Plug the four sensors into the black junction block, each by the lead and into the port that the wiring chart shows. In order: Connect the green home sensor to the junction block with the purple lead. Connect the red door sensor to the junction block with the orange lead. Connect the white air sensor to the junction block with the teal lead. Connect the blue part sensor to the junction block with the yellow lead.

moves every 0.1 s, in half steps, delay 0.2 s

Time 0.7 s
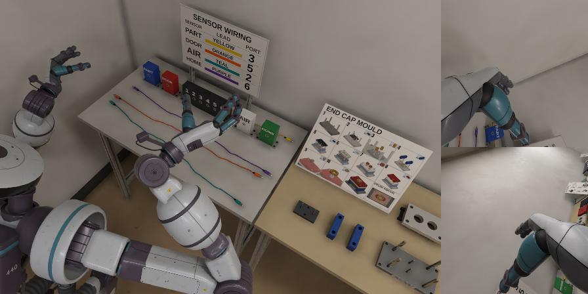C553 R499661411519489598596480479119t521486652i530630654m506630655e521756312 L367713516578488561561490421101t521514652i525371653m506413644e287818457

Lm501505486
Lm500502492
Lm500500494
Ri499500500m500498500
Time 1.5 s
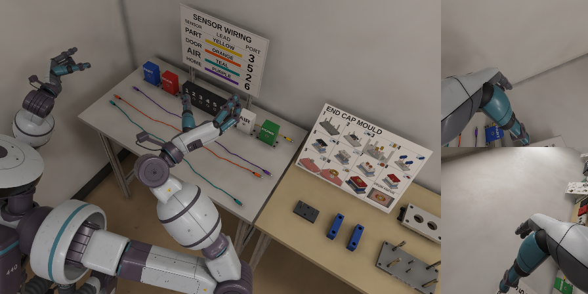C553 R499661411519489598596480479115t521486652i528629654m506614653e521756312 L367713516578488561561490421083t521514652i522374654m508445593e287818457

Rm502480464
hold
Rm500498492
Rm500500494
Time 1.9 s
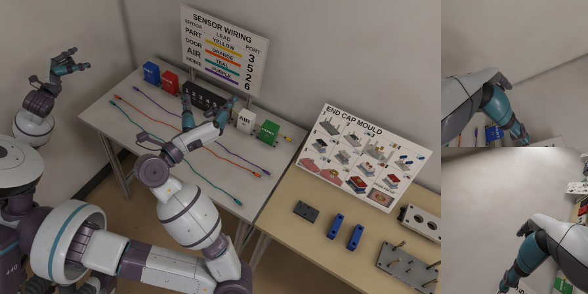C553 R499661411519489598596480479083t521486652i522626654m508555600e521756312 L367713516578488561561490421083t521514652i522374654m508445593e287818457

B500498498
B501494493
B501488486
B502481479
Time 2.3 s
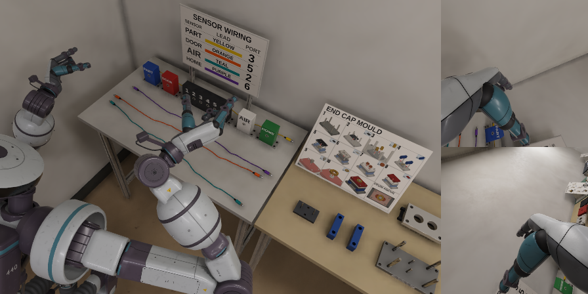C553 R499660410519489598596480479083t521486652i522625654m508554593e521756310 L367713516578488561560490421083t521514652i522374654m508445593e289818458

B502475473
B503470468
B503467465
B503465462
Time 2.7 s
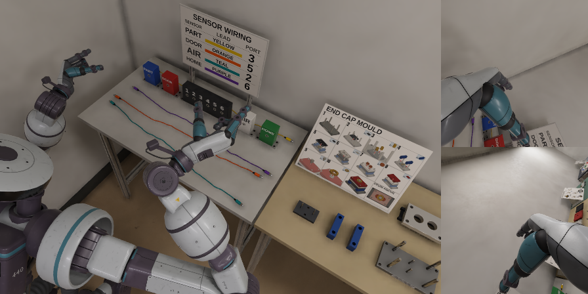C553 R512660399525489596594480473083t521486652i522625654m508554593e529756296 L388713513582488556555490417083t521514652i522374654m508445593e308818459

B503464460
B503463459
B502464460
B502466463
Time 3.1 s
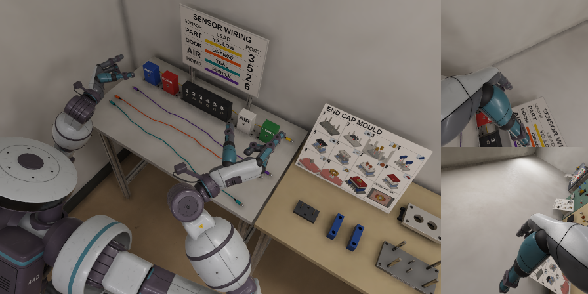C553 R533661376536489593591480463083t521486652i522625654m508554593e539756272 L422713504588488547546490412083t521514652i522374654m508445593e337818460

B502469466
B503474471
B502479477
B502485483
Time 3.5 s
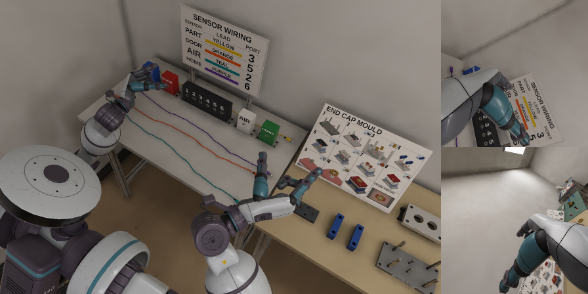C553 R551661353545489589586480453083t521486652i522625654m508554593e545756250 L454713491592488537536490407083t521514652i522374654m508445593e363818457

B501491490
hold
hold
hold
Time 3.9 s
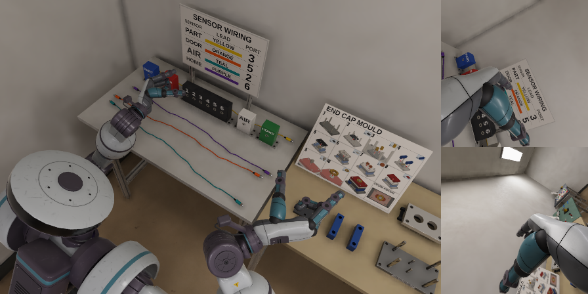C553 R558661343549489587584480450083t521486652i522625654m508554593e546757242 L467713485593488533532490406083t521514652i522375654m508445593e372818455

hold
hold
E501500
E514498
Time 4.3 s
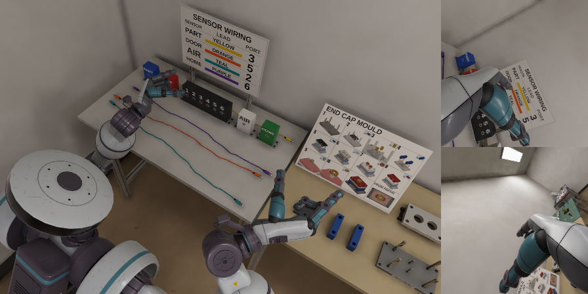C553 R557660344549489586584480450083t521486652i522625654m508554593e546756243 L466713486594488533532490406083t521514652i522375654m508445593e372818455

E541495
E575491
E604488
E618486
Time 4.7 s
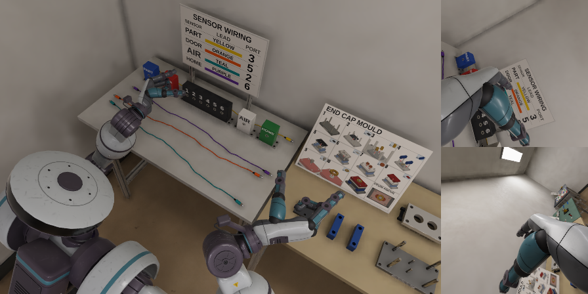C553 R557661343549489586584480450083t521486652i522625654m508554593e546756243 L466713486594488533532490406083t521514652i522375654m508445593e372818455

E613487
E589490
E555494
hold
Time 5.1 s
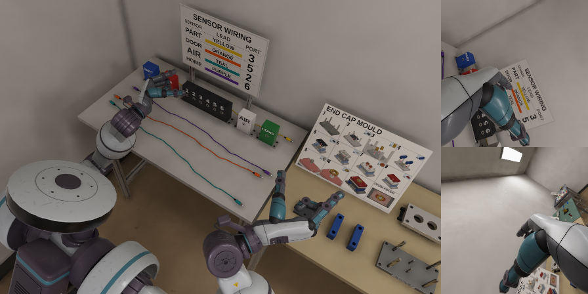C553 R557661343549489586584480450083t521486652i522625654m508554593e546756243 L466713486594488533532490406083t521514652i522375654m508445593e372818455

hold
hold
hold
hold
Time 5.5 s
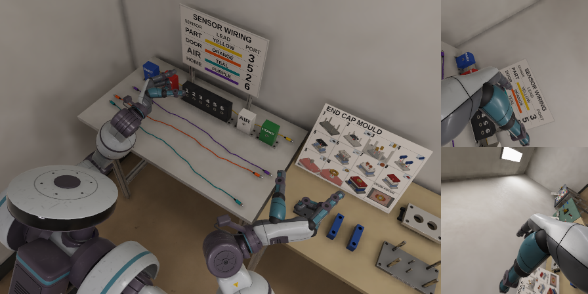C553 R557661343549489586584480450083t521486652i522625654m508554593e546756243 L466713486594488533532490406083t521514652i522375654m508445593e372818455

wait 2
R501502502
R502504504498500501500
R506508508496500502500
R507510512494498501500e501502508
R510514518492498501500e505506513
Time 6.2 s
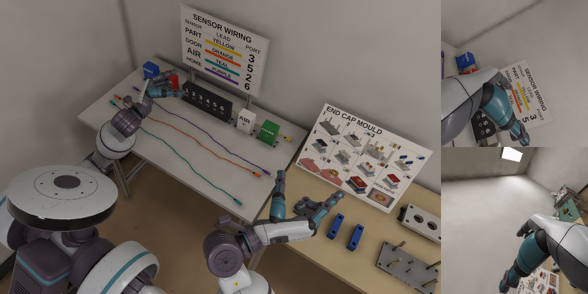C553 R558661344549490587584480450083t521486652i522625654m508554593e546756243 L466713486594488533532490406083t521514652i522375654m508445593e372818455

R511518521490498502500e507510512
R513522525490496502500e503506512
R514526529488496503500e505510511
R514530533486496504500e506506515
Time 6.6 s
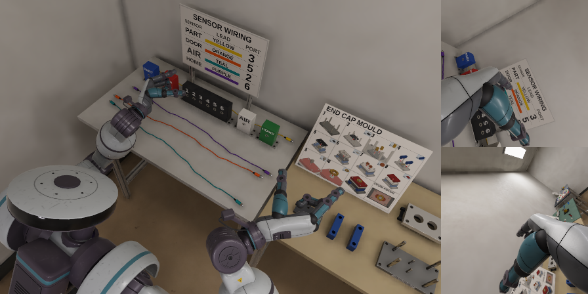C553 R560665349548497588585477453083t521486652i522625654m508554593e547758245 L466713486593488533532490406083t521514652i522375654m508445593e372818455

R514532538484494503500e507510517
R513536542482494503500e509508522
R515540546479494502500e510510524
R515542550479492502500e510512524
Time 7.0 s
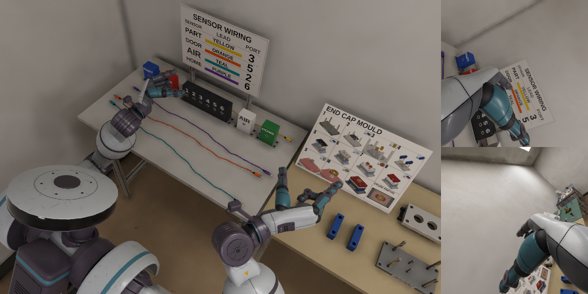C553 R563672356544508589587474459083t521486652i522625654m508554593e549759248 L466713486593488533532490406083t521514652i522375654m508445593e372818455

R513544555477490503500e512508528
R508548560475488502500e512508529
R505550563474488500500e513508531
R503552564474488500500e513506536
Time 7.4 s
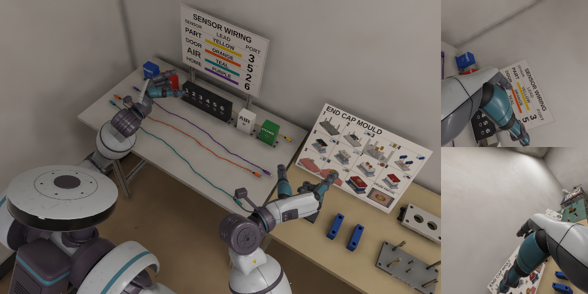C553 R565682367539523589590470469083t521486652i522625654m508554593e551761253 L466713486593488533532490406083t521514652i522375654m508445593e372818455

R500554567474486500500e513506536
R495554570473484498500e513506536
R493556570472484496500e513504536
R489556572470484495500e515498541
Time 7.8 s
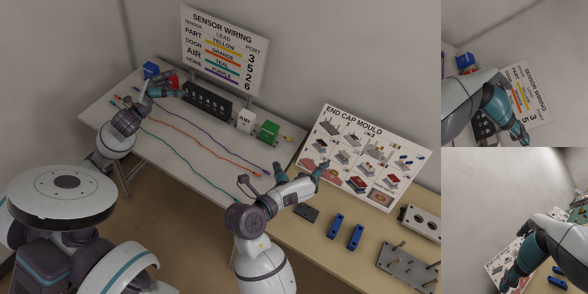C553 R565694381530540586592465484083t521486652i522625654m508554593e554762260 L466713486593488533532490406083t521514652i522375654m508445593e372818455

R486558573470482495500e515496539
R481558573470482495500e515494541
R480560570469480494500e513494540
R477560568471480493500e511488537
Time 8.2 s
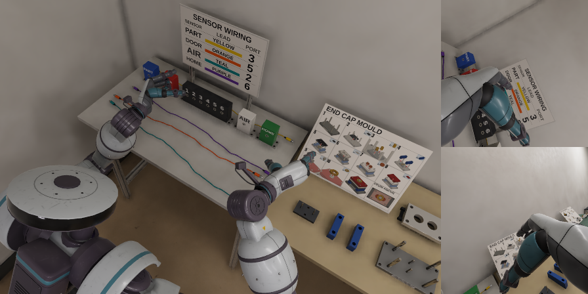C553 R562707396522557579592460503083t521486652i522625654m508554593e557761269 L466713486593488533532490406083t521514652i522375654m508445593e372818455

R475560565470480491500e511486532
R472558562470480491500e511480537
R471556560469480489500e512478538
R474556557471480488500e510474533
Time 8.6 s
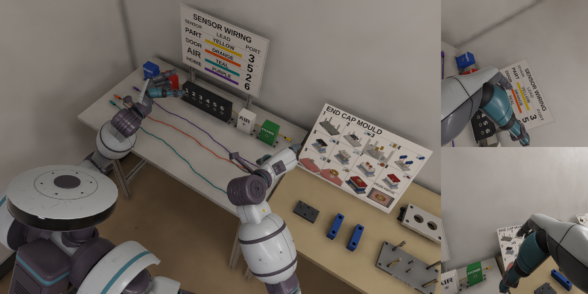C553 R557720409516573567587458524083t521486652i522625654m508554593e560758277 L466713486593488533532490406083t521514652i522375654m508445593e372818455

R474556550471480488500e509476531
R474554546471482488500e510478533
R476552541473482488500e507474532
R479550537473482488500e506470525
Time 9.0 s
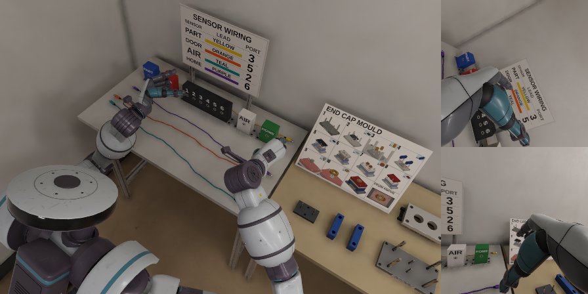C553 R551732420515584552579458545083t521486652i522625654m508554593e562753285 L466713486593488533532490406083t521514652i522375654m508445593e372818455

R481548532474482489500e505472526
R481546528476484489500e504472529
R484544524477486488500e504472524
R487540521477486488500e503472523
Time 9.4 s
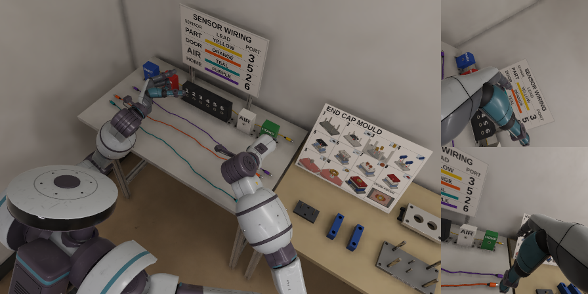C553 R547743426518591537569462561083t521486652i522625654m508554593e563747291 L466713486593488533532490406083t521514652i522375654m508445593e372818455

R492536517478488490500e502472521
R492534512481488491500e501476517
R495532509483490490500e501478513
R497528508483492492500e501476513
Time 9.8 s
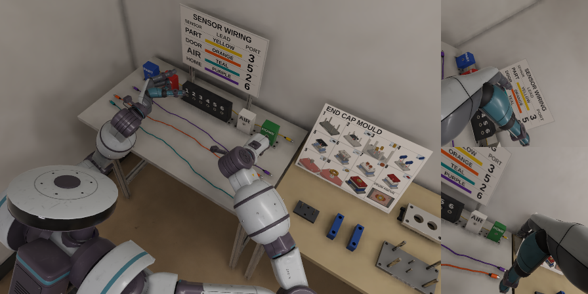C553 R545751429522594524560467573083t521486652i522625654m508554593e564742296 L466713486593488533532490406083t521514652i522375654m508445593e372818455

R499526507484492494500e501480513
R500522504486492493500e499478509
R502518504489494494500e501484506
R501512502491496495500e501488506
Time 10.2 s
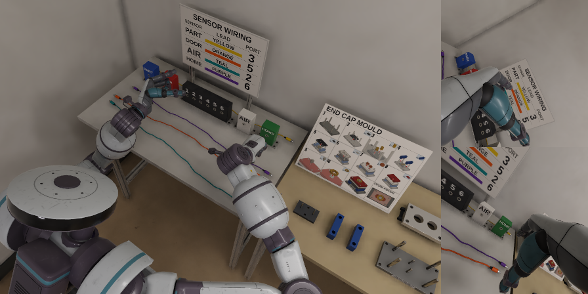C553 R545757430527595515554473580083t521486652i522625654m508554593e564738298 L466713486594488533532490406083t521514652i522375654m508445593e372818455

R498512501494496496500e500492504
R501508502497498497500e499490503
R500504500497498499500
hold
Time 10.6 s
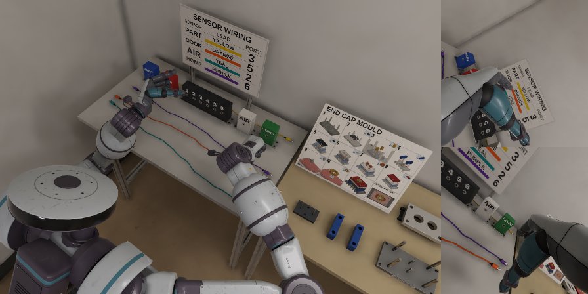C553 R545759430530595511551475582083t521486652i522625654m508554593e564735299 L466713486594488533532490406083t521514652i522375654m508445593e372818455

R500500500
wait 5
R498500501
hold
hold
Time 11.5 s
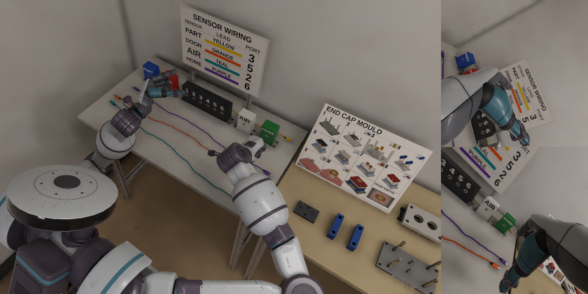C553 R545760430529595510550475583083t521486652i522625654m508554593e564735299 L466713486594488533532490406083t521514652i522375654m508445593e372818455

hold
R503496501t500502501i499497501 L501506506503500507500t500498501i499503501
R507492501501502497500t500506501i499493500 L504514514506500515500t500494501i500507500
R510486502503502497500t500509501i500491500 L505520522511502521500t500491501i500509500
R510484502503500497500t500511501i500491500 L505526526514502527500t500489501i500509499e445478523
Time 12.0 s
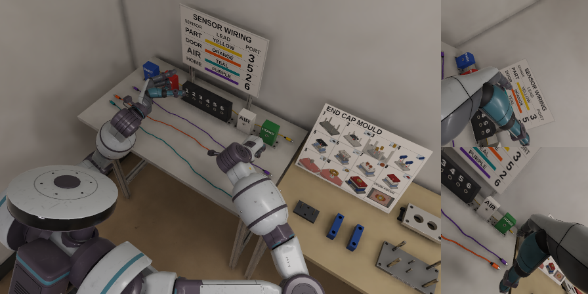C553 R546759430530595511550475583081t521487652i521623655m508554593e564735299 L466714486594490533533492406081t521513652i521377655m508445593e369817456

R514486503505500496500t500511501i500491500 L506530530516502532500t500489501i500509500e437470527
R518490501507502495500i500490500 L504532531515502535500i500510500e439468526
R520496500507502495500t500504498i500490496 L501532534515502535500t500496499i500511496e438466522
R520500502506502493500t500506499i501490490 L500534535515504535500t500494499i501511489e437466520
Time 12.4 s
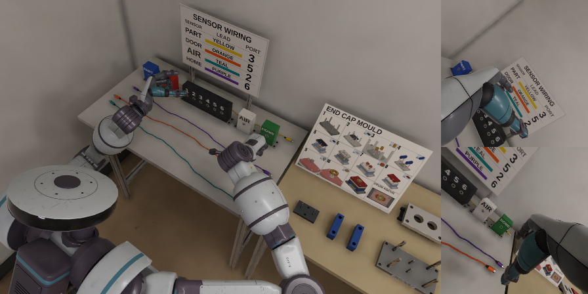C553 R548756431532594513550471582061t522501654i521610655m508554593e564735298 L468720492594506532532508406061t522499654i522390655m508445593e358812461

R519500503506500493500t500508500i502491486 L496534536515504535500t500491500i502509485e437464520
R519500503506500493500t500508498i503491485 L492536538515502535500t500492498i503508486e438464518
R520498500506500493500t500510492i502491490 L489536540514502533500t500491492i502508491e437462516
R520500500506502493500t502512484i502491496 L485536541514504533500t502489484i502509496
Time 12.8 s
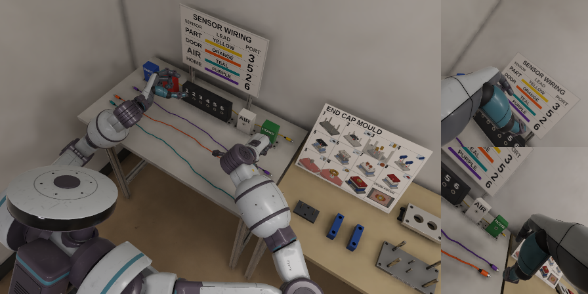C553 R552756432536592517549466580046t522508653i523596642m508554593e564736296 L467728499591526532526526407045t522491653i523405641m508445593e345804465

R518502501506502493500t502511482i501491499 L481536543515504535500t502489482i501510499
R516502502506500493500t502509488i501495500 L479536544515504535500t501491488i500505500
R517504499506500493500t500509495i500495500 L475536543513504536500t500491494i500505500
R517506499506500493500t500509499i500495500 L471534545513502536500t500491498i500504500e442454507
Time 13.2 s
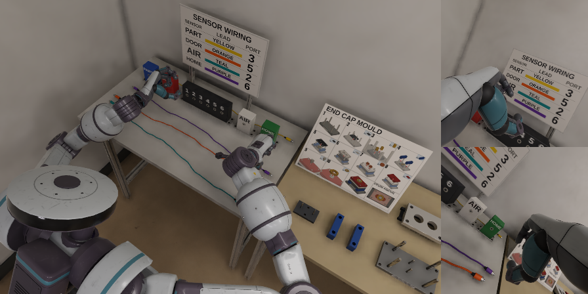C553 R556756432541589520548460578025t524524636i525584635m508554593e564737294 L464736508583544535516541410025t524477636i526417635m508445593e333797468

R518510501504500494500 L468532546512502534500e441452505
R518514501504500494500t500503500i500498500 L464534548512504534500i500502500
R516520502t500501500 L458534548513504536500
R513522501501500497500t500502500 L454532550513504536500t500498500
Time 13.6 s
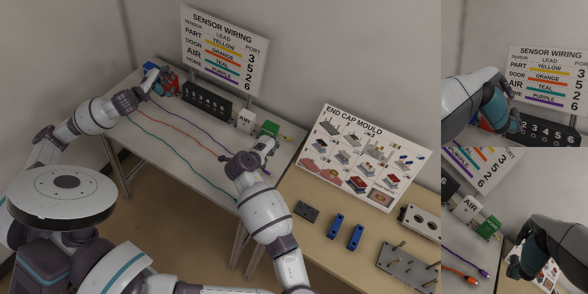C553 R560757432545586523547456577013t524533633i526579635m508554593e564739291 L458744518570560538503552414014t524467633i526421635m508445593e321788469

R510522502t500504500 L449530550510504535500t500497500
R508522503t500501499i500498499 L446528551510504535500t501500500e446452495
R506524504498500501500t501504498i501495498m500500497 L441524551511504537500t501498499i501504499m500500499e443450494
R506524504t500502500i500501500m500500501 L436518553511504537500t500499500i500501500m500500501e447450492
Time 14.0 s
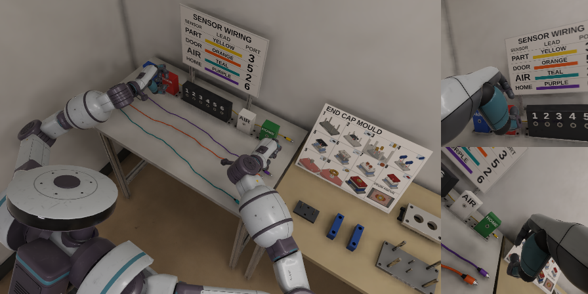C553 R563762433546586523546454576010t524536634i526579635m508554593e564741291 L447751528554573542486557419011t524464633i526421635m508445593e310779468

R505524507497500503500t500502500i500499500m501500500 L430512551510506535500i500501500m500500501
R505522507495500504500t500500501i500503501m500500502 L425508554510506535500t500499501i500498501
R504522505495500504500e501498506 L420506553510504535500
R504522505495500504500e501496506 L416504553510504535500t500499500i500499500
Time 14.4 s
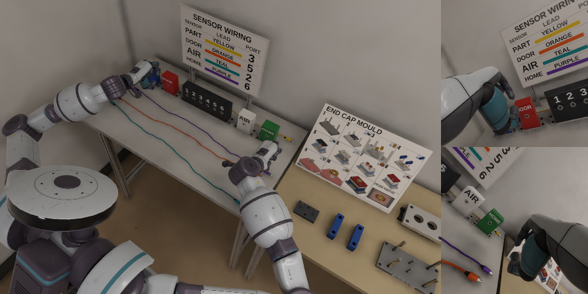C553 R564767434545587522547457577007t524538633i526577635m509554592e564742292 L433755539536581547468558425009t524464633i526423635m508445593e300769466

R504522505495500504500 L413508550510504535500
R502524506495500504500 L410518549508504534500
R502524506495500504500 L418538548502504532500
R505522507495500504500 L434554545496504528500
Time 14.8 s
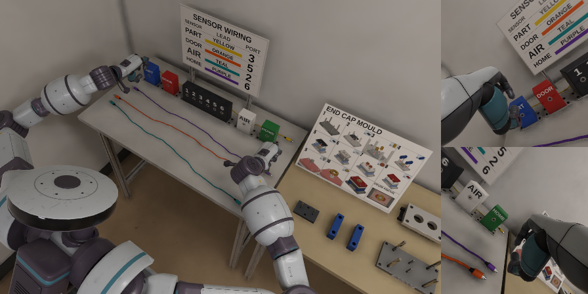C553 R565771434542589519548461579008t524538633i527579635m508554593e564742293 L415757550516583553452553431009t524463633i526422635m508445593e290761462

R505520507495500504500 L466570538489502520500e497496499
R505520507495500504500 L493576529483500511500
R502518506497500503500 L508566518481500506500
R502514504 L509552511484500503500
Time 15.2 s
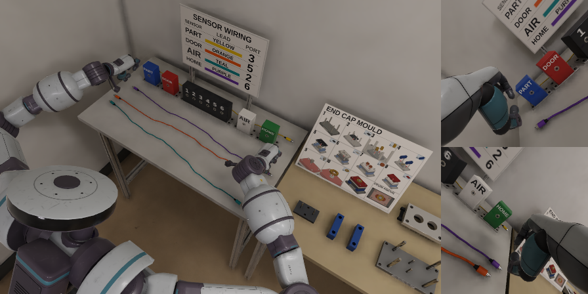C553 R565776435540590516549465580008t524538633i527579635m508554593e564743295 L403769559503587549442541430009t524463633i526422635m508445593e289760461

L507528506492500501500
hold
hold
hold
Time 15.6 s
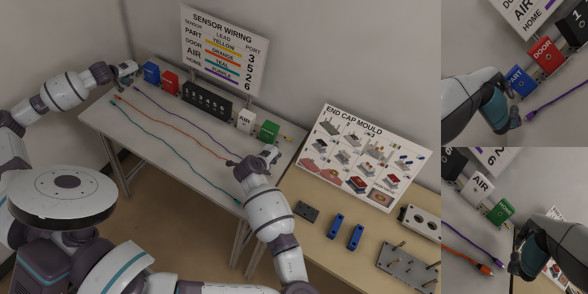C553 R566778436539591515549466580008t524538633i527579635m508554593e564744295 L404778561501591541441533426009t524463633i526422635m508445593e292762463

L500500500
Le496486500
Le491472499
Le492466501
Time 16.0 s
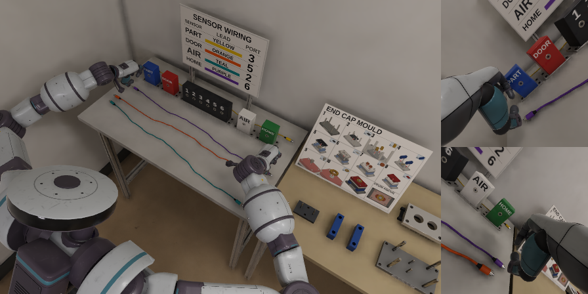C553 R566778436539591515549466580008t524538633i527579635m508554593e564744295 L404778561501591541441534426009t524463633i526422635m508445593e292761463

Le491470499
Le496472502
Le496470502
Le493472499
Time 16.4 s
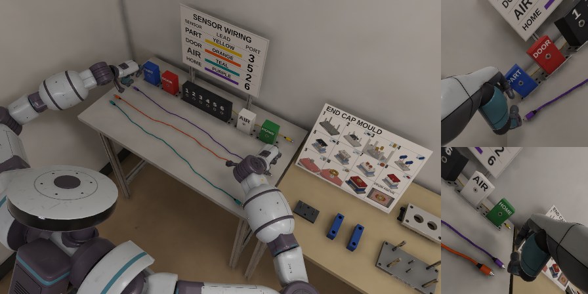C553 R566778436539591515549466580008t524538633i527579635m508554593e564744295 L404778561501591541441534426009t524463633i526422635m508445593e290755463

L500498500e496474500
Le496474500
Le498476501
Le498476501
